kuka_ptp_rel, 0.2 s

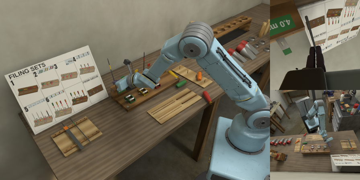R joints -17 40 -23 114 6 -47 -137, 702 -12 144, 92 -5 -38, 13 97 19, 3. Torso joints 478. Camera 260 765 819, 31 -71 -63, -92 -39 -1

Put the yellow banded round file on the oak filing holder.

PTP_REL {A1 3.01, A2 0.34, A3 -1.33, A4 3.31, A5 4.77, A6 -12.50, A7 -1.14}
GRIP(0.0)
